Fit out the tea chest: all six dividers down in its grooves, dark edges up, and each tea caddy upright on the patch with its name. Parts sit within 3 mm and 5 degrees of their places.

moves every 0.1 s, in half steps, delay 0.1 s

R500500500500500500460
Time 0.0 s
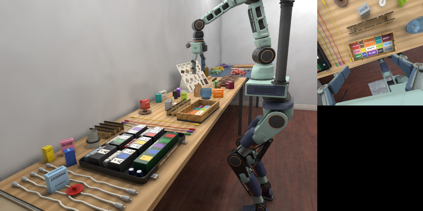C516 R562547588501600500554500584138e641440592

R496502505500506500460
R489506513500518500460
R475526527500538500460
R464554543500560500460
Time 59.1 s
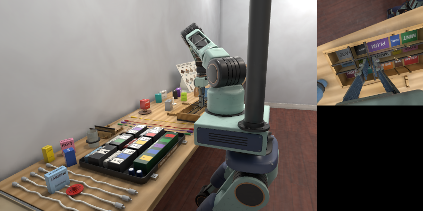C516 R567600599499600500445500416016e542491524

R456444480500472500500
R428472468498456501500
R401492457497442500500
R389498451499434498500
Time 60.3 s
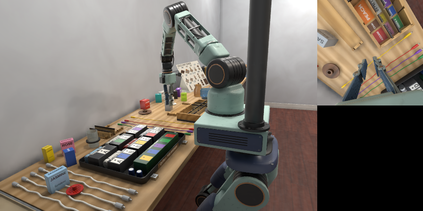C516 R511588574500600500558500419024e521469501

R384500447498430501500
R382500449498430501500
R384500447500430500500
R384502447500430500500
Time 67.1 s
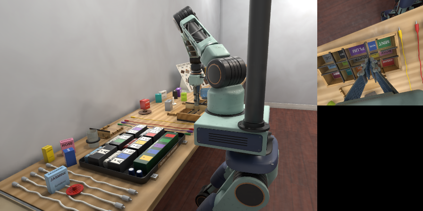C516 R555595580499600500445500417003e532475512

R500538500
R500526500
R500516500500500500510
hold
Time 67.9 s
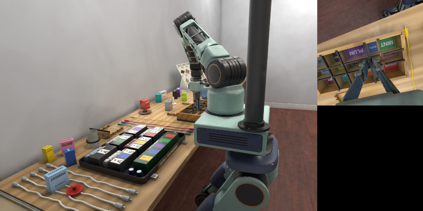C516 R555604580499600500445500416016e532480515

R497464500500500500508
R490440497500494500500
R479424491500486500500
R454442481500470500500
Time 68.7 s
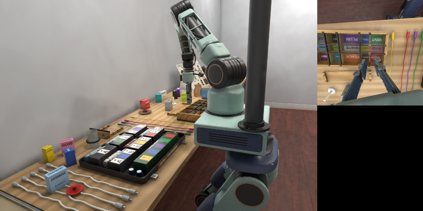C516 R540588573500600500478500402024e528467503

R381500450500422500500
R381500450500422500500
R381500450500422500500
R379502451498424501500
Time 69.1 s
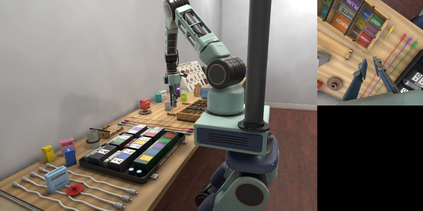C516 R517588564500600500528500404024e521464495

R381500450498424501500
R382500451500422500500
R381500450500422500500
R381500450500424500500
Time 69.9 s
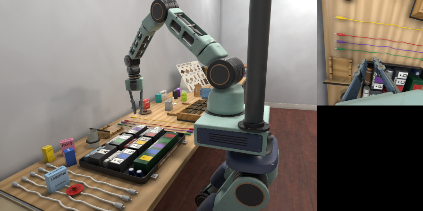C516 R462588541501600500600499497024e508468487

R381502450500422500500
R381500450501422502500
R382500449500424503500
R390506453498428501500
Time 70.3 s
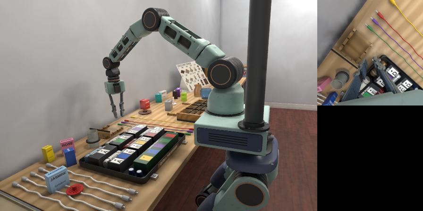C516 R436588531501600501585499553024e498477486

R403514461500438500500
R430526471501454502500
R457530481501472502500
R480520492500488503500
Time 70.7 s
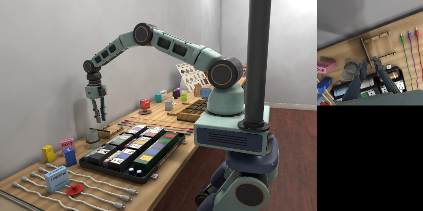C516 R415591522501600500552499585024e488491486

hold
R501500502501500502500
hold
R500502500
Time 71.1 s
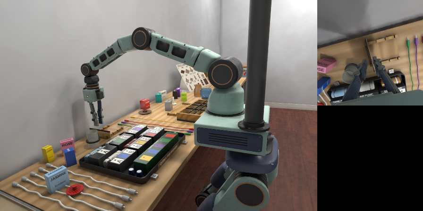C516 R413594521500600501547499588024e487493486

R502514503
R505528504498500501500
R504542502
R503546500
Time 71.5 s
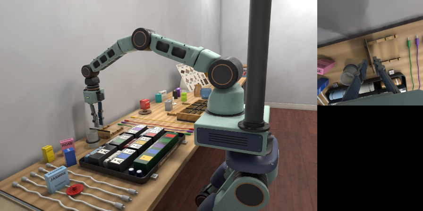C516 R413597522500600501547499588024e487494486

R500538500
R500526500500500500476
R498512501
hold
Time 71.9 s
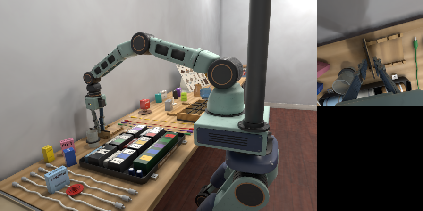C516 R413605522500600500547500588024e485498487

hold
hold
hold
R500496500
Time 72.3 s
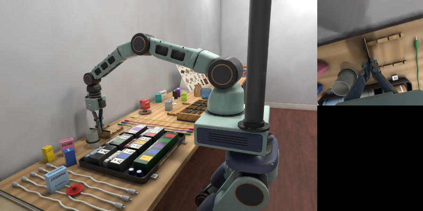C516 R413606522500600500547500588003e485499487

R499484498
R502464499
R502432499
R504408502
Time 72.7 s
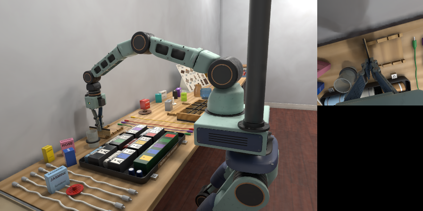C516 R413602522500600500547500588003e486497487

R520412508
R540432515500502500500
R570464526
R594488536499502498500
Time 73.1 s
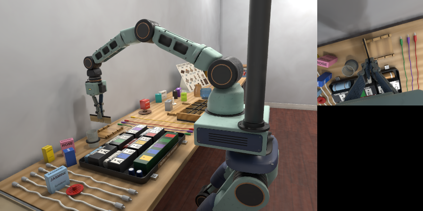C516 R418584523499600501547500588003e492484486

R612500543499502498500
R618500546
R620498545499502498500
R621500546
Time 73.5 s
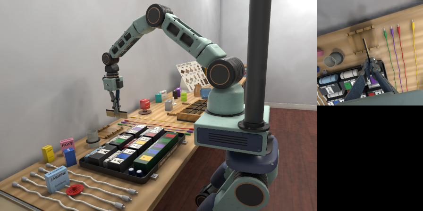C516 R437583531499600500548500588003e505471489

R620500545499502498500
R620500545
R623500545502504499500
R620500545
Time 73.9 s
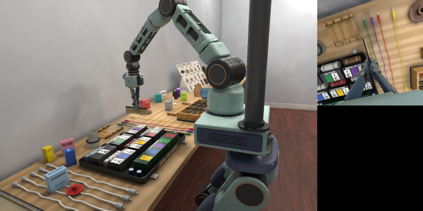C516 R467583541499600500550500587003e520462492

R621500546499502498500
R620500545499502498500
R618500546
R621498546500502497500
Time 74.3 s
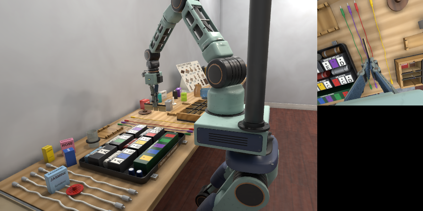C516 R490583550499600500551501586003e532458494

R620500545500504497500
R620500545
R623500545500502500500
R619502543500502500500
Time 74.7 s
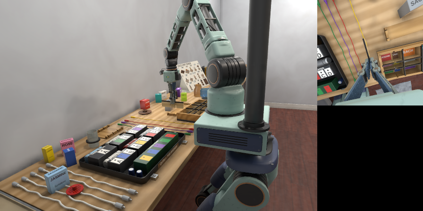C516 R520583560500600500553500585003e544457497

R612514541
R597526537500502497500
R570536526
R542536517502502499500
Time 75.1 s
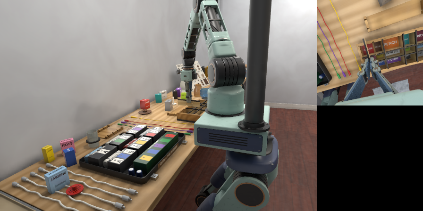C516 R544586569500600500554500584003e554460503

R517522507
R504508502
hold
hold
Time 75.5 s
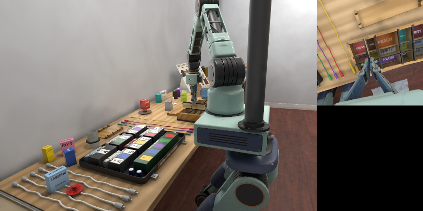C516 R550591571500600500555500584003e556462506

R499512498498500501500
R497526500
R497536500498500501500
R497538500
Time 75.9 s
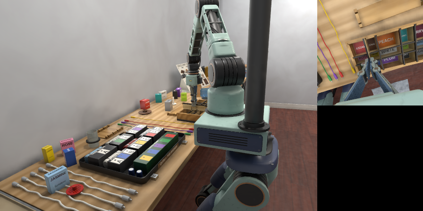C516 R550593571500600500555501584003e556464507

R499540498
R500538500
R500528500
R499516498500500500510
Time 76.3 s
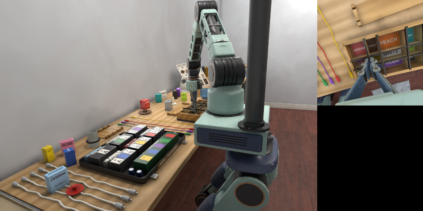C516 R549602571499600499555501584003e556468512

R499508498
hold
hold
R501496502
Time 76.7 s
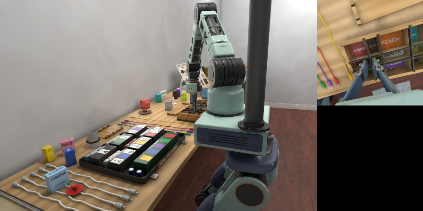C516 R549604571499600499555501584016e556470513

R501482502
R500464500500500500540
R494438495500500500540
R484422487500500500540
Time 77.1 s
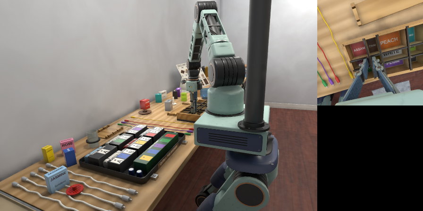C516 R549602571499600499555501584016e556467511

R462436471500502500534
R439464452500504500500
R419486437499506498500
R407496428499506498500
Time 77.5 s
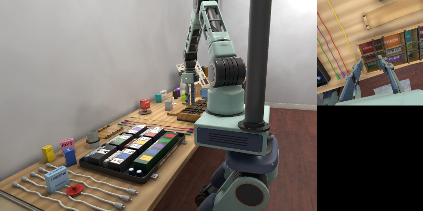C516 R541587565499600500556501583058e552458501

R403500422498506501500
R403500422498508501500
R402500425498508501500e464486467
R398502423498506501500e465490468
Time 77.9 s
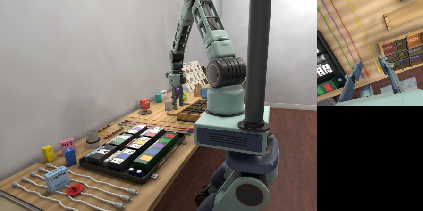C516 R521587549500600500560500580058e542454492

R400500421498506501500
R403500422500506500500
R401500423500506500500
R400500424500508503500
